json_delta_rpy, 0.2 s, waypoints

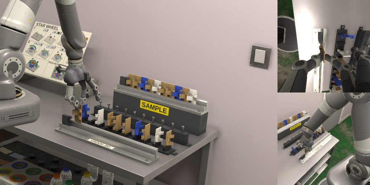R 474 144 142, 15 4 -99, 96 23 15, 0, tips 0 -10 175, 30 94 176, 0 10 177, -30 94 176. Base. Camera -623 -1369 775, 66 69 -29, 74 -67 8

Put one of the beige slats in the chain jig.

{"arm": {"position": {"x": 0.0, "y": 0.0, "z": -20.0}, "rotation": {"roll": -0.3, "pitch": -0.3, "yaw": 0.1}, "thumb": {"thumb_x": 0.0, "thumb_y": 21.2, "thumb_z": -11.7}, "index": {"index_x": 0.0, "index_y": 0.1, "index_z": -0.1}, "middle": {"middle_x": 0.0, "middle_y": -33.7, "middle_z": -20.7}, "ring": {"ring_x": 0.0, "ring_y": 0.1, "ring_z": -0.1}}, "base": {"forward": 0.4, "left": 0.0, "turn_left": 0.0}}
